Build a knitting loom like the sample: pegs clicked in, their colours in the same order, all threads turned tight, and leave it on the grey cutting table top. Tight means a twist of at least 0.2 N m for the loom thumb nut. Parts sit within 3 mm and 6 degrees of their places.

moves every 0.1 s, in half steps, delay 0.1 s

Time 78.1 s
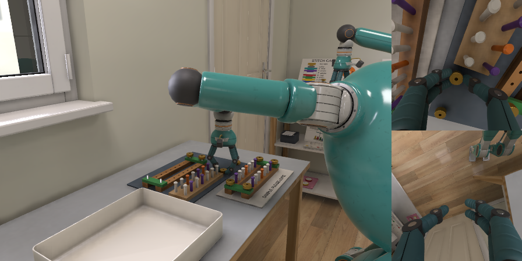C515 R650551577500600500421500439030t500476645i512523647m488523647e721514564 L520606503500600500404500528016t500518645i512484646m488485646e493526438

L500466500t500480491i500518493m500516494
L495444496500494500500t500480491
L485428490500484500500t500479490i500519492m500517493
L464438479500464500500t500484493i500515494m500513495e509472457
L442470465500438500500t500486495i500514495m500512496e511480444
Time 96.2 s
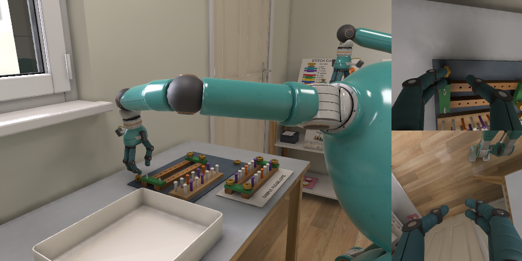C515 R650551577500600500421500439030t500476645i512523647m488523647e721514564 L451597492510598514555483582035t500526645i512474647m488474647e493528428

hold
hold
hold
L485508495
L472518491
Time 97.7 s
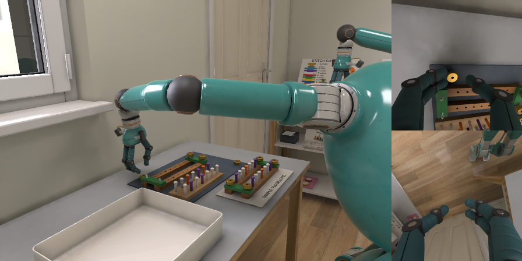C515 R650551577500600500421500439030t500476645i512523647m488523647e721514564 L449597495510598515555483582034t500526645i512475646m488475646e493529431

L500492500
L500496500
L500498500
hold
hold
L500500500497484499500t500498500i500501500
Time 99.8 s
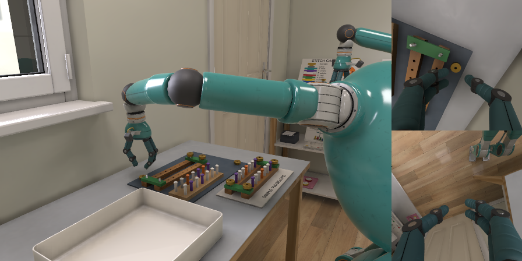C515 R650551577500600500421500439030t500476645i512523647m488523647e721514564 L450595493503600505401502511029t500523645i512477647m488478647e493525432

L502500499494416501500
L501498497497420502500
L501498497497430502500
L501500497497442502500
L502500499498462501500e501494502
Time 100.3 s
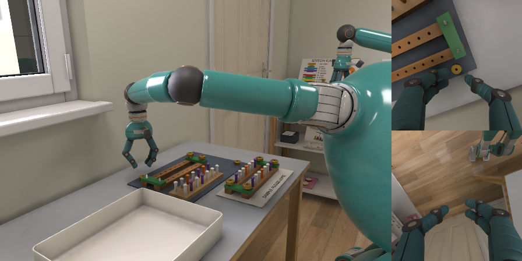C515 R650551577500600500421500439030t500476645i512523647m488523647e721514564 L451595492500600501418501442029t500523645i512477647m488478647e493524432

L502500499498480501500
L500500500500490500500
hold
L500500500
hold
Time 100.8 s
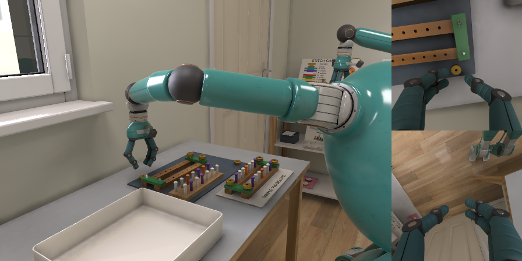C515 R650551577500600500421500439030t500476645i512523647m488523647e721514564 L451595492500600500428500431029t500523645i512477647m488478647e493523432

hold
L499518498
L499538498
L499546498
L500542500
L500528500
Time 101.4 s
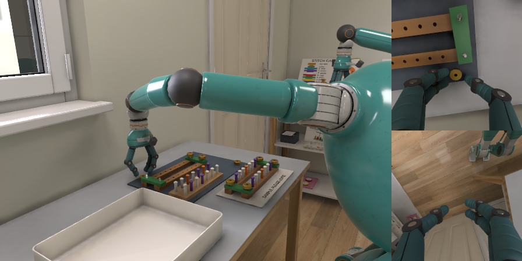C515 R650551577500600500421500439030t500476645i512523647m488523647e721514564 L451604492500600500428500431029t500523645i512477647m488478647e493526433

L500516500
hold
L500502500
L500502500
hold
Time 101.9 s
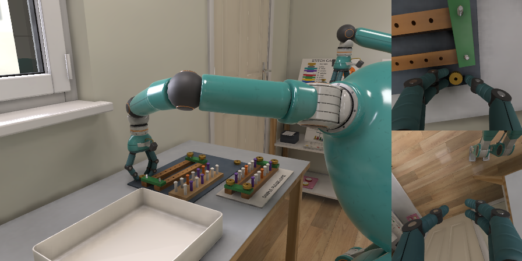C515 R650551577500600500421500439030t500476645i512523647m488523647e721514564 L451606492500600500428500431029t500523645i512477647m488478647e493527433

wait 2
Lt500495500i500505500m500505500
hold
Lt500495500i500505500m500505500
Lt500495500i500506500m500505500
Lt500494498i500504498m500505498
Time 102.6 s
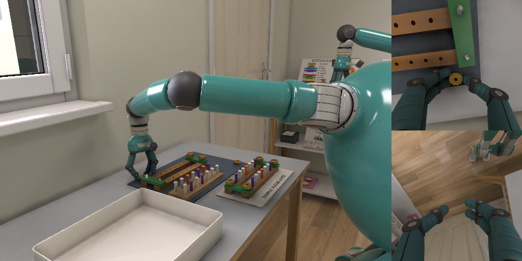C515 R650551577500600500421500439030t500476645i512523647m488523647e721514564 L451606492500600500428500431021t500519646i512482647m488481647e493527433

Lt500484493i500512495m500513495
Lt500476487i500518491m500519491
Lt500478490i500516494m500517493
L500490500t500479490i500516494m500518493
L500470500t500478489i500517493m500520492
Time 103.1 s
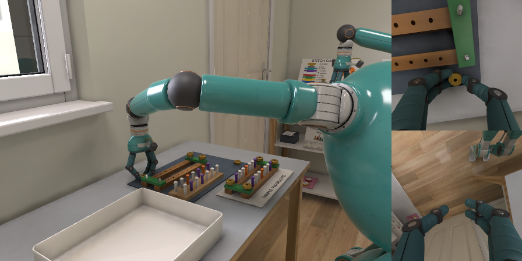C515 R650551577500600500421500439030t500476645i512523647m488523647e721514564 L451606492500600500428500431015t500516644i512484646m488483646e493527433

L501448497500498500500i500517493
L503430493500494500500
L506438487500476500500
L510466482500448500500
L513488478500430500500e506484478
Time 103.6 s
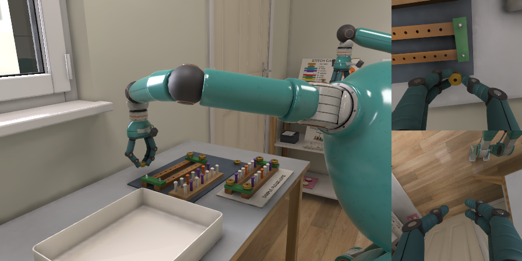C515 R650551577500600500421500439030t500476645i512523647m488523647e721514564 L452592490500600501438500422015t500516644i512485646m488483646e494522428

L513496476500424500500
L515500475500424500500
L514504473499426498500
L511508479499440498500
L508514486500460500500
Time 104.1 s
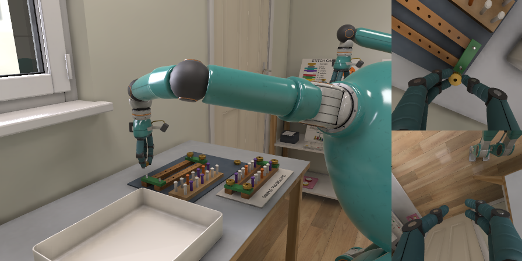C515 R650551577500600500421500439030t500476645i512523647m488523647e721514564 L455591483500600500503500400015t500516644i512485646m488483646e496520421

L506516490500478500500
L502514496
L500510500
hold
L500502500
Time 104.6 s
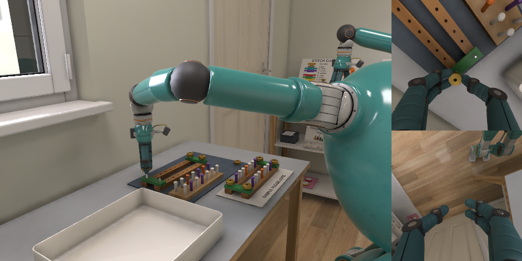C515 R650551577500600500421500439030t500476645i512523647m488523647e721514564 L456595481501600500517500401015t500516644i512485646m488483646e496521420

hold
hold
Lt500479490i500516494
hold
hold
L502506499
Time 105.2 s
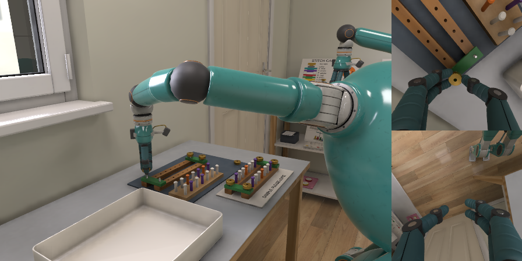C515 R650551577500600500421500439030t500476645i512523647m488523647e721514564 L456595481501600500517500401015t500516644i512485646m488483646e496521420

L502512499
L501514497
L500512500
L500512500
L500512500
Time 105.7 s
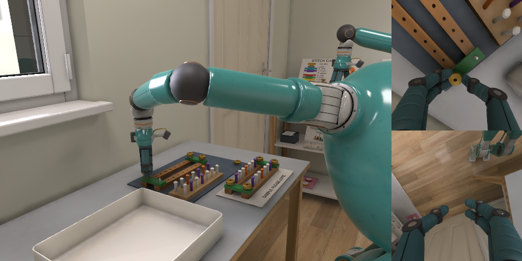C515 R650551577500600500421500439030t500476645i512523647m488523647e721514564 L457598481501600500517500401015t500516644i512485646m488483646e496522421

hold
hold
hold
L499504498500544500500
L499504498500588500500
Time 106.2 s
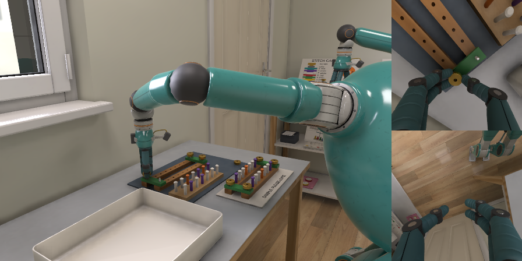C515 R650551577500600500421500439030t500476645i512523647m488523647e721514564 L456599481500600500504500400015t500516644i512485646m488483646e496522420

L499504498500606500500
L497504499499608498500e500496504
L497504499497606499500
L498504501497606499500
L498504501499608498500
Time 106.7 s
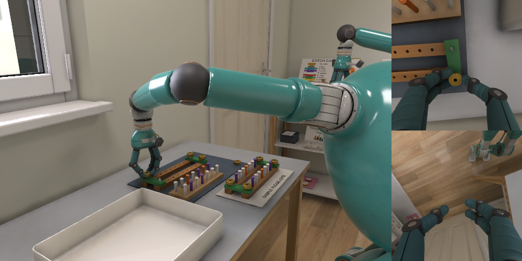C515 R650551577500600500421500439030t500476645i512523647m488523647e721514564 L456599481500600500418500442015t500516644i512485646m488483646e495522421

L498504501500608500500
L500504500500606500500
L500504500500608500500
L498504501499606498500
L500504500497606499500e499500505
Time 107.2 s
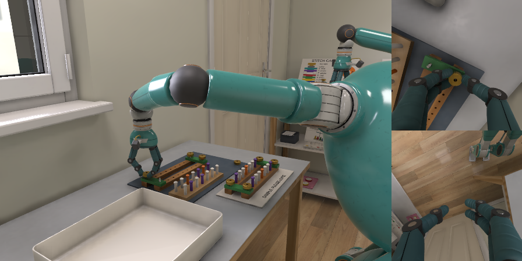C515 R650551577500600500421500439030t500476645i512523647m488523647e721514564 L456599482500600500408500538015t500516644i512485646m488483646e495523421

L500504500500606500500
L500504500500606500500
L500504500500608500500
L500504500500608500500e499498503
L502504499499606498500
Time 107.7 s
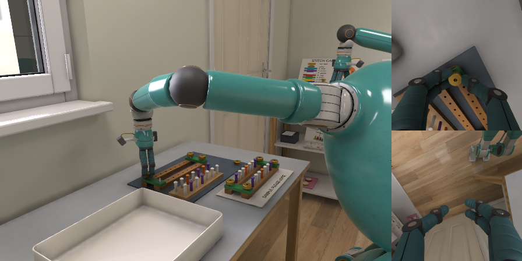C515 R650551577500600500421500439030t500476645i512523647m488523647e721514564 L456599482500600500482500598015t500516644i512485646m488483646e495523421

L502504499499606498500
L502506499500606500500
L502506499500606500500t500480491i500515494
L501504497499608498500
L501504497499608498500
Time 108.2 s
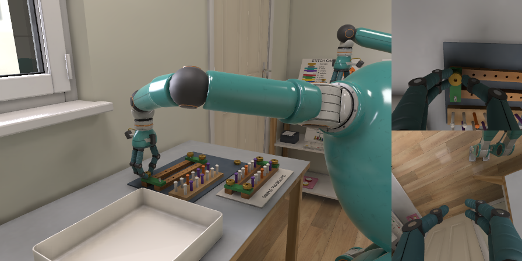C515 R650551577500600500421500439030t500476645i512523647m488523647e721514564 L456599482500600500574500568015t500516644i512485646m488483646e495524421

L501506497500606500500e502494499
L501506497502606499500
L501504497499606498500
L501506497499606498500
L501506497499608498500
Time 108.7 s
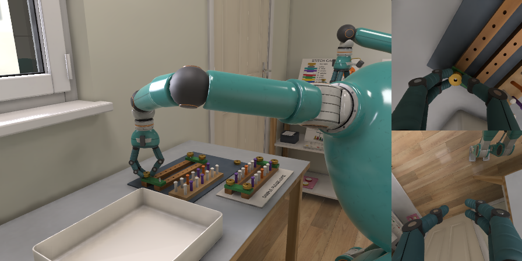C515 R650551577500600500421500439030t500476645i512523647m488523647e721514564 L457599482500600500597500475015t500516644i512485646m488484646e495524420

L501504497499602498500
L499506498499580498500
L499506498499554498500
L499504498499528498500
hold
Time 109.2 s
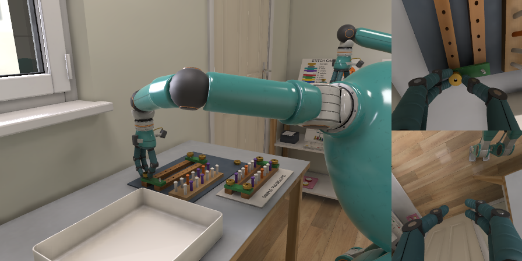C515 R650551577500600500421500439030t500476645i512523647m488523647e721514564 L457599481500600500563500422015t500516644i512485646m488484646e495524420

L500506500500502500500
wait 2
Lt500484493i500511496m500514494
Lt500495498i500504499m500505498
L500506500499498498500t500501500i500499500m500499500
L500502500t500502500i500498500m500498500
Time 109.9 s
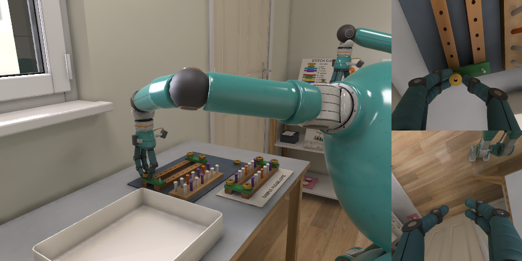C515 R650551577500600500421500439030t500476645i512523647m488523647e721514564 L457599482500600500563500422017t500518645i512484646m488483646e495525420

L502484499t500503500i500497500m500497500
L505464501500496500500t500503500i500496500m500497500
L526460512501472502500m500497500
L549472527500448500500t500502500i500497500
L566484537500432500500t500502500i500497500e501486506
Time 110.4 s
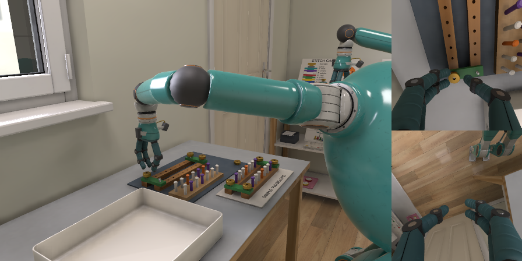C515 R650551577500600500421500439030t500476645i512523647m488523647e721514564 L462592484500600500577500437026t500522645i512480646m488478646e496523419

L573494540500422500500i500498501
L576500541500420500500t500502501i500498501
L577502540500418500500m500499501
L577500543500418500500
L576498541502418499500m500499500
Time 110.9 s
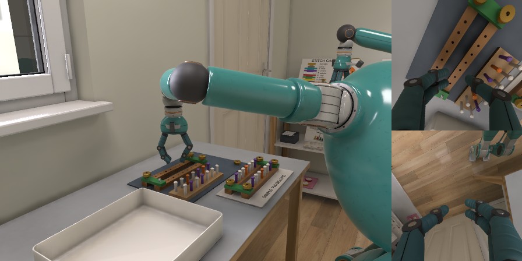C515 R650551577500600500421500439030t500476645i512523647m488523647e721514564 L483591496500600500600500507030t500524646i512477647m488477647e495521423

L577500540502420499500
L577500540500420500500e496494540
L576500541500418500500e496494544
L576500541500418500500e496498549
L576500541500418500500e497496550
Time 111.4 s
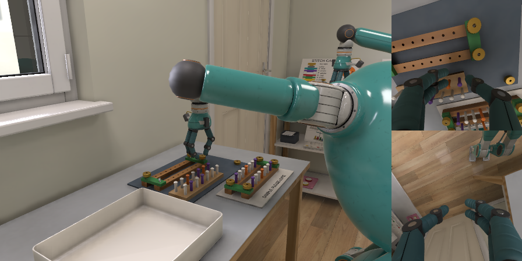C515 R650551577500600500421500439030t500476645i512523647m488523647e721514564 L505591507500600500567500574030t500524646i512477647m488477646e494521434

L576500541500418500500e501496560
L577502540500418500500e503498563
L577500540502420499500e507500566
L576498541502420499500e510494564
L573502540500422500500
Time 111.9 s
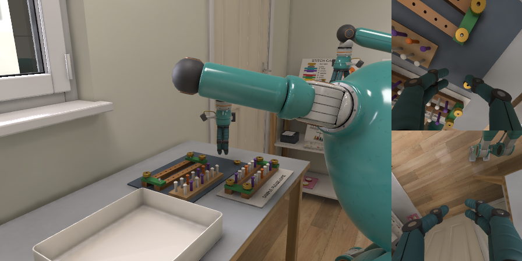C515 R650551577500600500421500439030t500476645i512523647m488523647e721514564 L526591518500600500497500600030t500524646i512477647m488477646e495519452

L558508531500438500500
L538516521502456499500
L520518509502476499500
L505514501
L500508500500500500500
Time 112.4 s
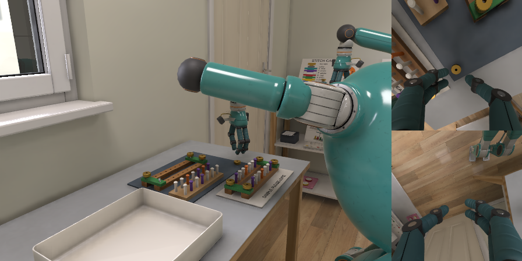C515 R650551577500600500421500439030t500476645i512523647m488523647e721514564 L535595523500600500462500593030t500524646i512477647m488477646e497521461

L500504500
L500502500
hold
hold
L501520502
L501540502
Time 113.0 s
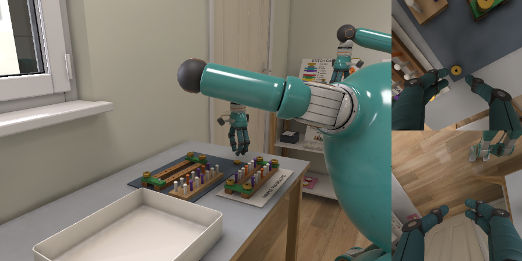C515 R650551577500600500421500439030t500476645i512523647m488523647e721514564 L535596523500600500463500593030t500524646i512477647m488477646e497522461

L501544502
L500540500
L500530500
L499516498
L500506500
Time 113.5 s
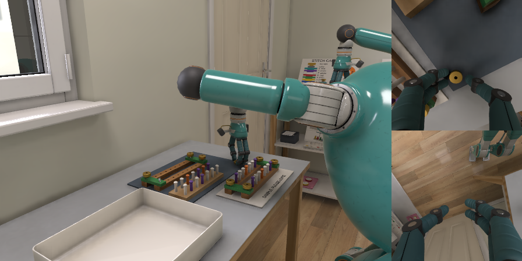C515 R650551577500600500421500439030t500476645i512523647m488523647e721514564 L535606523500600500463500593030t500524646i512477647m488477646e497527463

L500504500
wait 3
Lt500495500i500505500m500504500
hold
Lt500494500i500505500m500504500
Lt500494500i500505500m500504500
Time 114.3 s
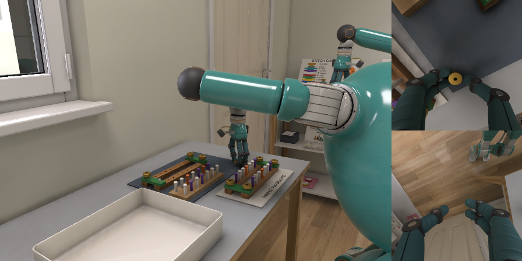C515 R650551577500600500421500439030t500476645i512523647m488523647e721514564 L535606524500600500463500593023t500520646i512481647m488480646e497527463

Li500505500m500504500
Lt500499500i500501500m500504501
Lt500493497i500505498m500503499
Lt500483493i500513495m500510496
L500492500t500477489i500518493m500515493
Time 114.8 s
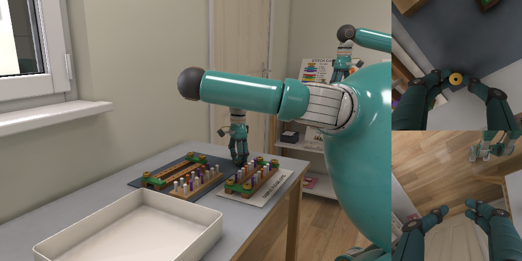C515 R650551577500600500421500439030t500476645i512523647m488523647e721514564 L535606524500600500463500593017t500517645i512483647m488483646e497527463

L500468500t500480491i500516494m500514494
L495444496500494500500t500483493i500515495m500513495e501468486
Re502496499 L487428489500486500500e501458474
L469440479500466500500
L449472461498438501500
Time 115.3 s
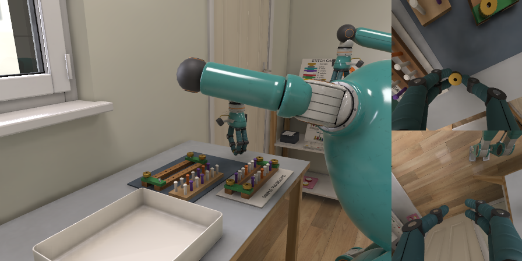C515 R650551577500600500421500439030t500476645i512523647m488523647e721514564 L532593521500600500451500587016t500516645i512483647m488484646e496520457

L436488454500422500500
L433500449500418500500
L431502450500418500500
L431502450498418501500t500484494i500514495m500512496e499492428
L432500448498416501500e503492431
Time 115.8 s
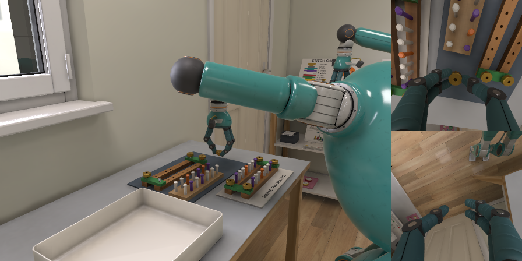C515 R650551577500600500421500439030t500476645i512523647m488523647e721514564 L513592507500600500404500527016t500516645i512483647m488484646e494518437

L433498449500416500500e505498434
L431500450500418500500e508496439
L430502449498418501500t500485494i500513495m500511496
L433500449499418503500t500486494i500512495
L431500450499416503500m500510496
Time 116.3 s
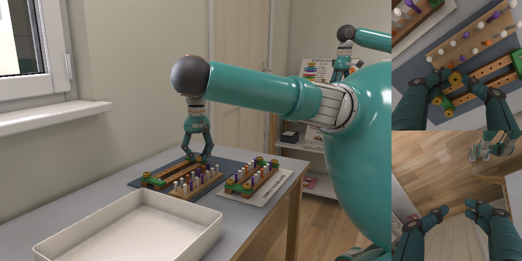C515 R650551577500600500421500439030t500476645i512523647m488523647e721514564 L494592493500600500413500450016t500516645i512483647m488483646e497518420

L431500450500418500500
L433500449500418500500
L433498449499418503500
L433500449499418503500
L438504455500426500500
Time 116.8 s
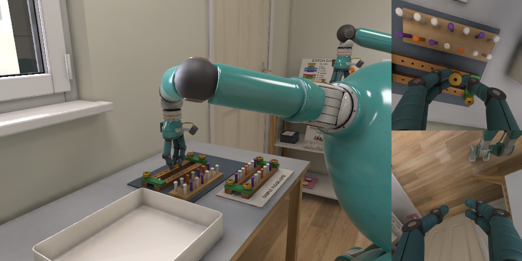C515 R650551577500600500421500439030t500476645i512523647m488523647e721514564 L475592479500600500475500403016t500516645i512483646m488483646e499519410

L451510464500440500500
L467516475498460501500
L487518489
L497512499501498502500
L500506500
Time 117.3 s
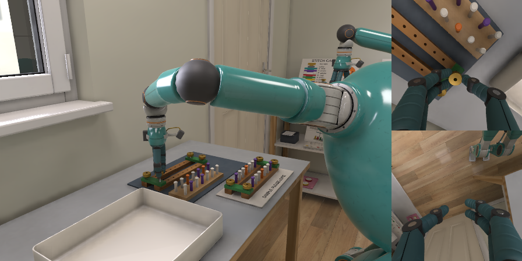C515 R650551577500600500421500439030t500476645i512523647m488523647e721514564 L468595474500600500506500400016t500516645i512483646m488483646e500519409

L500504500
L500502500500500500500
hold
hold
L502504499
L502510499
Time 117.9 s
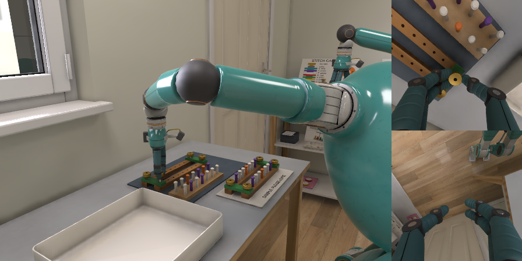C515 R650551577500600500421500439030t500476645i512523647m488523647e721514564 L468596474500600500506500400016t500516645i512483646m488483646e500520409

L501512497
L500512500t500485494i500513496m500511496
L500512500
L500510500
L500506500
